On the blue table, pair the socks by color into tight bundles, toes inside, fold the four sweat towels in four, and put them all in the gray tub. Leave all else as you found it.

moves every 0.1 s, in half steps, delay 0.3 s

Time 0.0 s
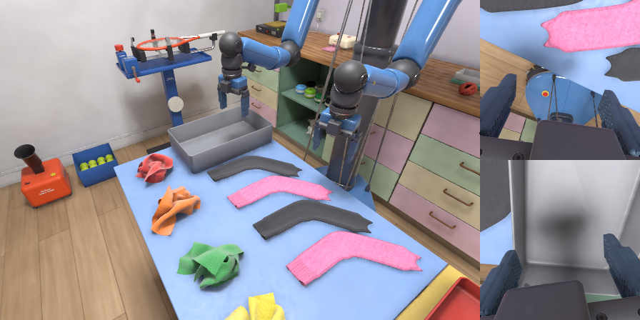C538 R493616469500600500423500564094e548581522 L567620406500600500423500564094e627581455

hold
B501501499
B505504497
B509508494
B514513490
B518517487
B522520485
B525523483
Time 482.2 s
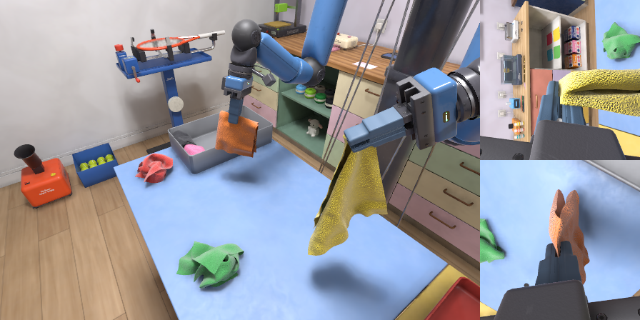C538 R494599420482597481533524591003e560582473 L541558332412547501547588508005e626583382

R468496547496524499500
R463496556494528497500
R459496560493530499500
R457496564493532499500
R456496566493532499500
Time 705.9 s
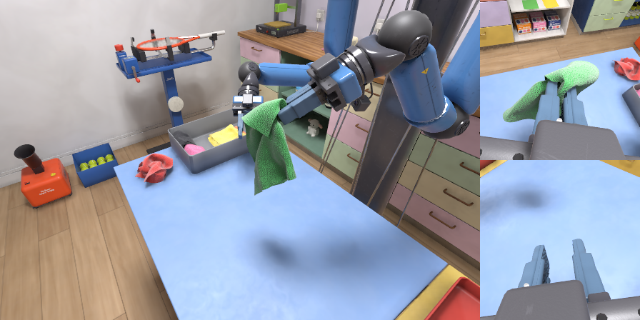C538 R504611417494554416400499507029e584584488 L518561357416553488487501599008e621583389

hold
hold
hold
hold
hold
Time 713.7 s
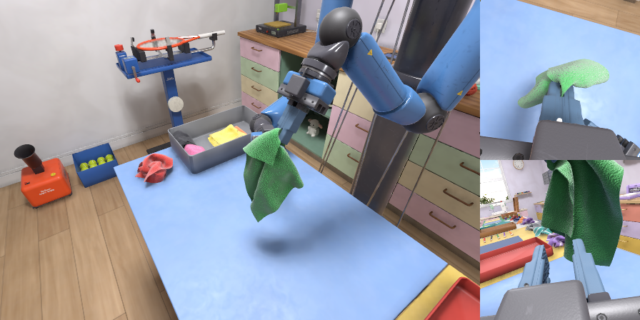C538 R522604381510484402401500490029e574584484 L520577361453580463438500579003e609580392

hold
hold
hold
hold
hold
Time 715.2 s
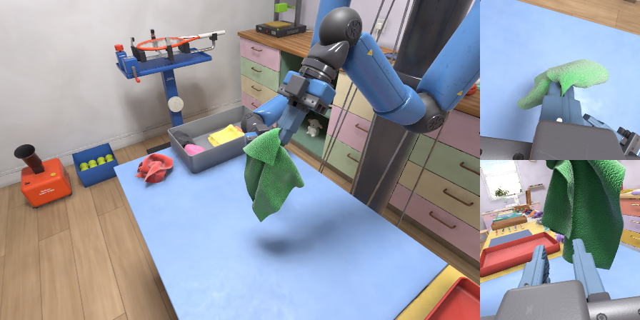C538 R519604379524489404403499476029e567584479 L520577361453580463438500579003e609580392

R491498495504486501500
R494498494504488501500
R496498496504490501500
hold
R499498499500498500500
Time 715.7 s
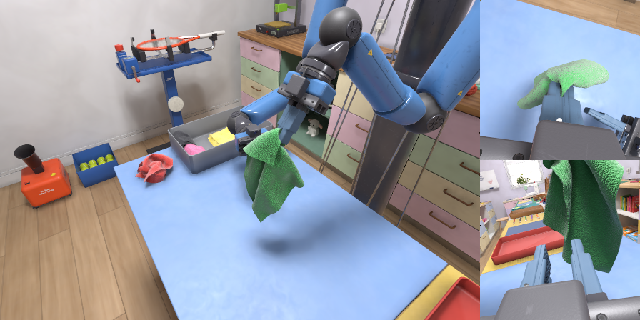C538 R517603377538494408407500462026e558582474 L520577361453580463438500579003e609580392

R500498500
hold
hold
hold
R501498496499498499500
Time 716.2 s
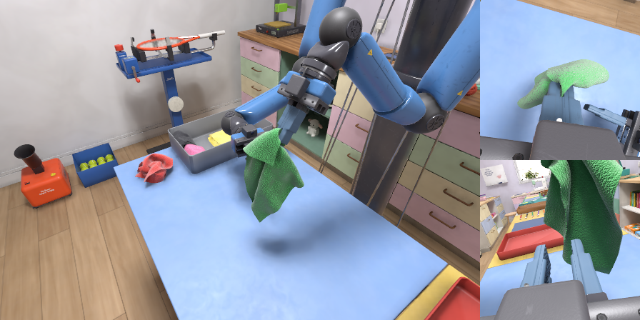C538 R517603377540495409408500460026e556581473 L520577361453580463438500579003e609580392

R501498490497494494497
R503498486497492492500
R503496486497492492500
R503496486498490490500
R501496484498490490497
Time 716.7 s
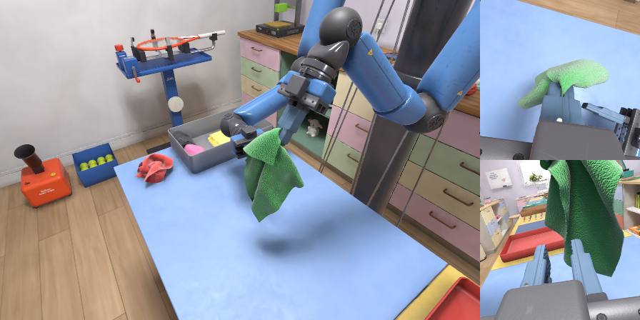C538 R517603375543491410410503457023e553580470 L520577361453580463438500579003e609580392

R501496484497490492500
R503496486497492492500
R503496486498492493500
R503496489498494493500
R501496496499496496500
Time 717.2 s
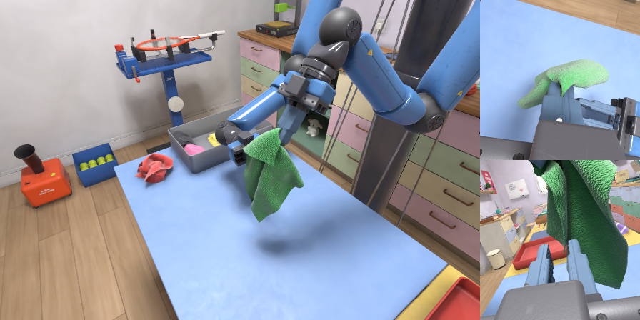C538 R517602371550485415415510448020e546577464 L520577361453580463438500579003e609580392

hold
R500500500
hold
hold
R503500497
R505500491
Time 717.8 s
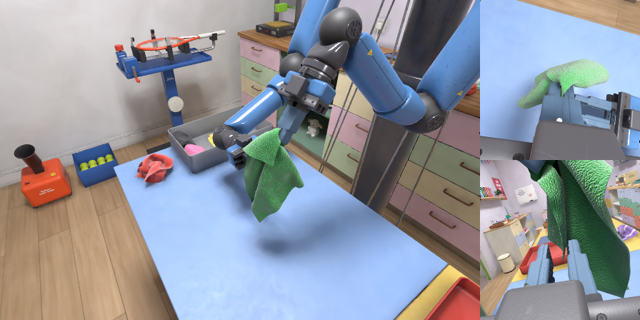C538 R518601369552483417417512446020e544575461 L520577361453580463438500579003e609580392

R508498489
R507496487
R507496487
R507496487
R508498489
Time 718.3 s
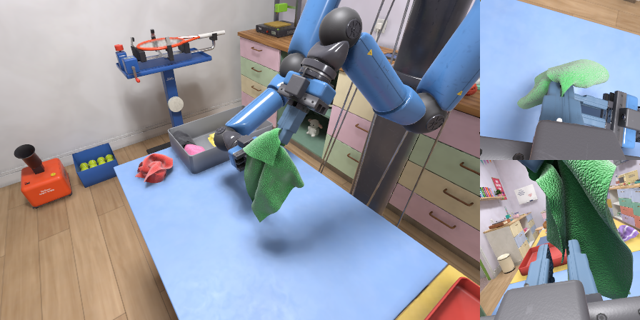C538 R519601367552483416417512446020e544575460 L520577361453580463438500579003e609580392

R508498489
R505498489
R504496490
R504498496
hold
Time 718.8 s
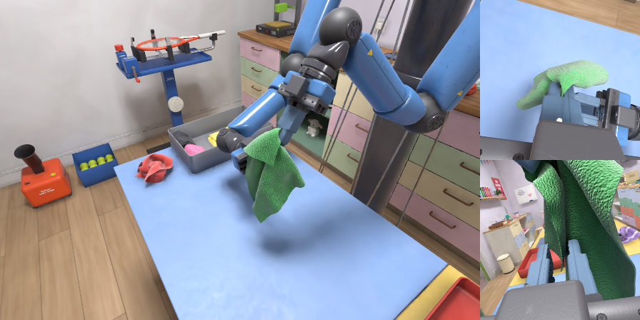C538 R521601364552483416417512446020e545575459 L520577361453580463438500579003e609580392

hold
hold
hold
hold
hold
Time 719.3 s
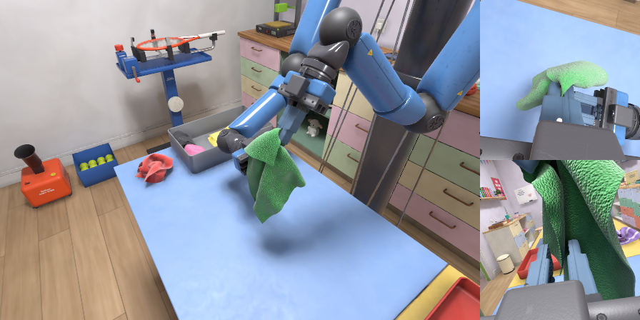C538 R521600363552483416417512446020e545575459 L520577361453580463438500579003e609580392

hold
R500498500500500500480
hold
R500500500
hold
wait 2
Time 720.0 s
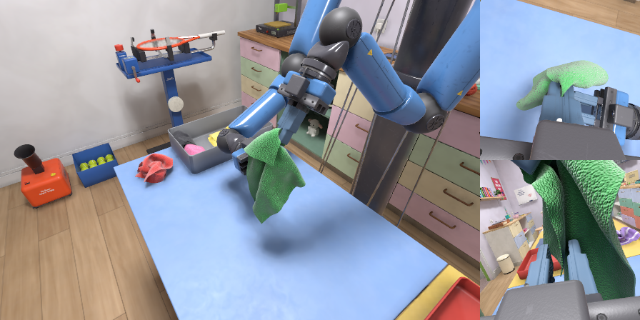C538 R521600363552483416417512446013e545575459 L520577361453580463438500579003e609580392

hold
hold
hold
hold
hold
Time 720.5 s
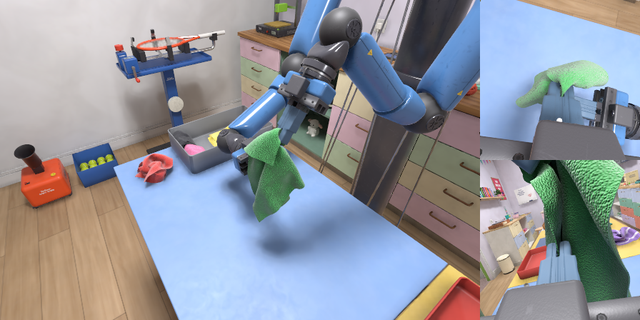C538 R521600363552483416417512446002e545575459 L520577361453580463438500579003e609580392

hold
hold
R499498501501504504500
R496494507503508508500
R495492511503510511500 L501500501499502501500
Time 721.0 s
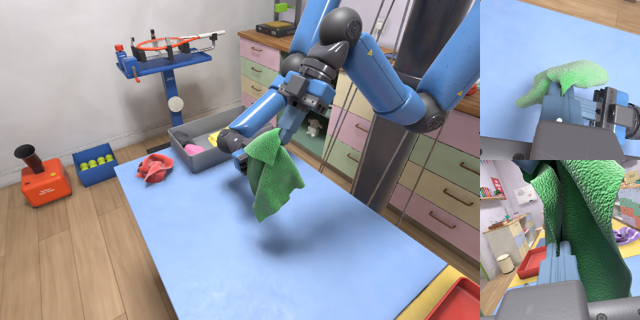C538 R521600363552483416417512446002e545575459 L520577361453580463438500579003e609580392

R493492510502512513500
R493492510502514516500 L501500499500502503500
R492490511503516517500 L501500499500502503500
R492490511503516517500 L501500499499502501500
R490490513502516518500 L500500500499502501500
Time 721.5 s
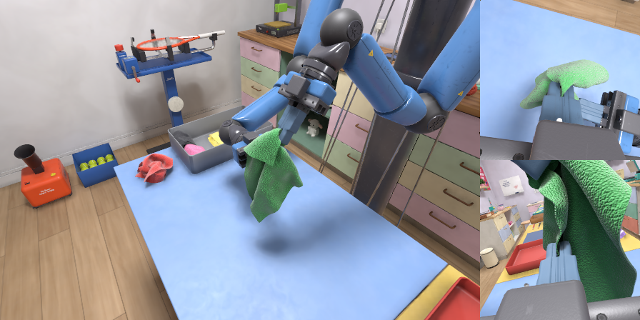C538 R519598366544492410410502456002e552579466 L520578361451579463440499580003e611581392

R490488513503516520500 L501500499499502501500
R490488513503518520500 L501500499499504501500
R490488513503518520500 L501500499499504501500
R490488513503516520500 L501502499499502501500
R492488511503516520500 L501502501499502501500
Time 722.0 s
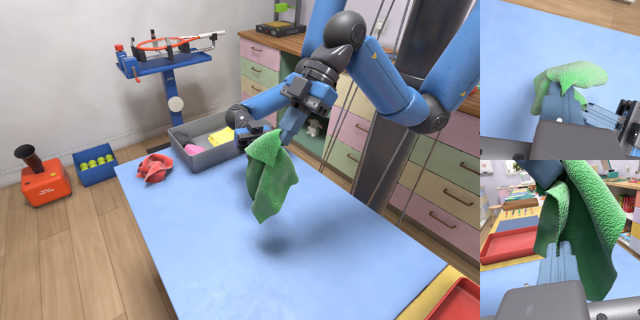C538 R517596369531501405406488469002e560582473 L520578361449578464442500581003e612581392

R492488511503516520500 L500500500499504501500
R492486509505516518500 L500500500499504501500
R492486509506516517500 L501500499500502503500
R495484509509514517500 L501500499500504503500
R495482509510512518500 L501502499497504503500
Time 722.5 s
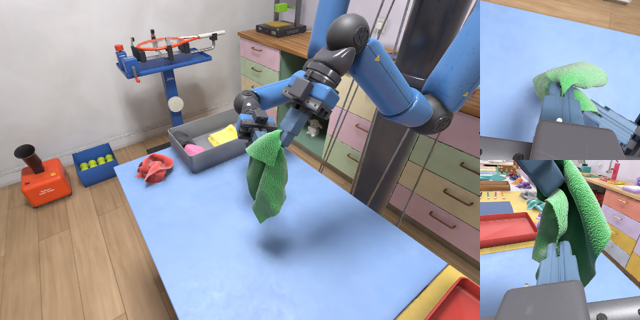C538 R514592372514510401406469484002e568584479 L520578361447577464444500583003e614581392

R493480507510514518500 L504502499497504503500
R493478507510514518500 L504502499499504501500
R492476509512514520500 L501500499497506503500
R492478509512514520500 L501500499499506504500
R493476507510514518500 L504502499500504503500
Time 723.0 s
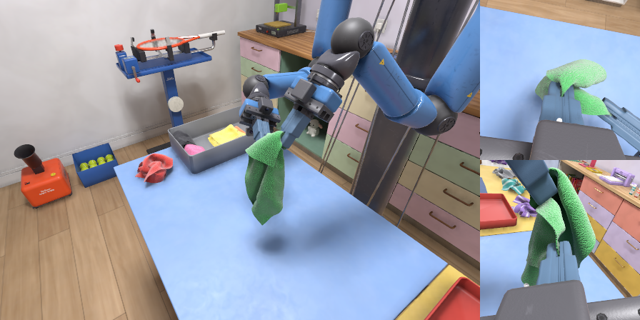C538 R512587374500520402411456491002e573584483 L521579360444575465447500585003e617582392

R494476506510512518500 L503502500497504503500
R494478506510510515500 L501502499497504503500
R494482506507510513500 L501502499499504501500
R494486506506510511500 L501500499499504501500
R496488504506508511500
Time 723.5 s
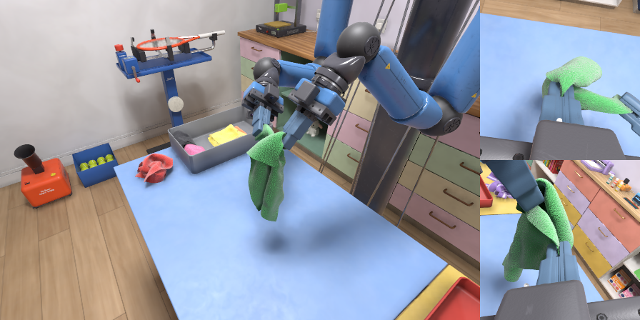C538 R510581376484529406419442496002e575584485 L521579360440573467451500587003e620583393

hold
R499496501 L503502497500500500500
hold
hold
L501500499
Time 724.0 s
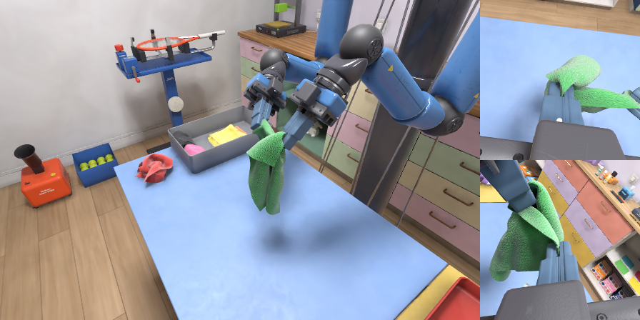C538 R509578377477531408423436498002e576584486 L521579360439572468453499588003e621583393

L500500500500500500500
hold
L501500499
hold
L501500499499500499527
hold
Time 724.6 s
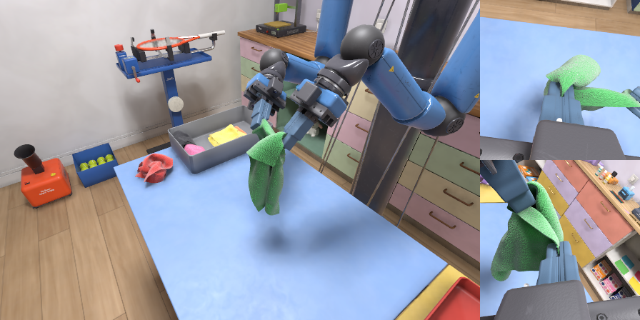C538 R509578377477531408423436498002e576584486 L521579360438572468453499588003e622583393

hold
L501500499500498500500
hold
L500500500
hold
hold
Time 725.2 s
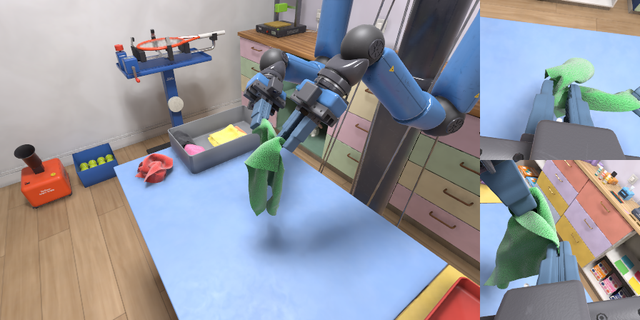C538 R509578377477531408423436498002e576584486 L522579360438572468453499588030e622583393

hold
hold
hold
hold
R496490504506502506500 L508500500499506501500
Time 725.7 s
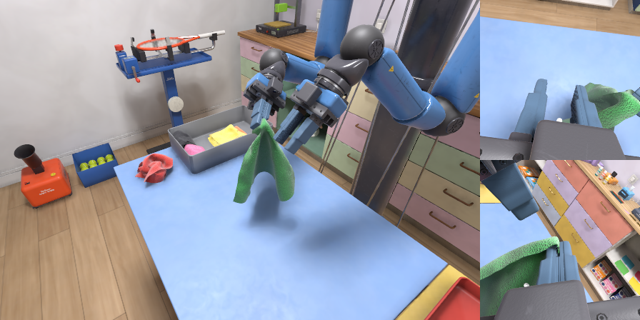C538 R509578377477531408423436498002e576584486 L521579360438572468453499588030e622583393

R490482510510506510500 L518498498497512506500
R489474512512510514500 L524496498496516507500
R486470512513512515500 L527496498496518507500
R483470514514512517500 L528498499497520509500
R481470517516512518500 L528498502496522510500
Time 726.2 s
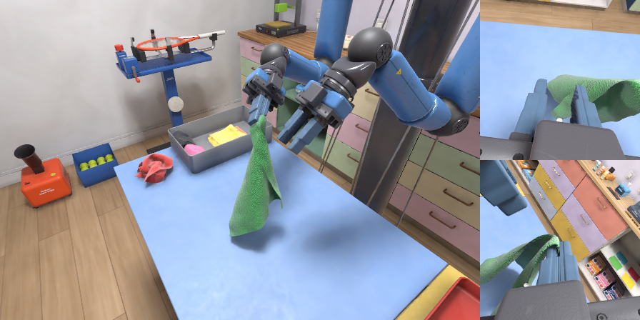C538 R507574379469535412428431497002e575584485 L525579360433569472462500592030e627584394

R481472517516514518500 L527496507495522511500
R482474516516514518500 L526500511497522511500
R482476516516514515500 L527510515499524513500
R481478517517516514500 L529520516499524513500
R479480516517516514500 L530530518499524513500
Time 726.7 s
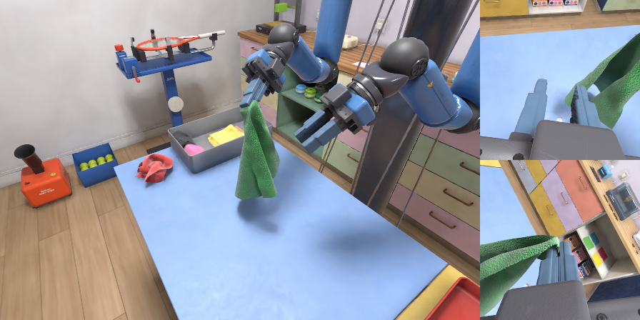C538 R502566384452542423440420494002e573584482 L533579361422561486482500598030e640584398

R479482516517516514500 L530538521500524514500
R482484516516514512500 L530542521500526514500
R483486514514514511500 L526542519500526514500
R485490513514512511500 L520542519500524514500
R487494510513512510500 L516542521500522514500
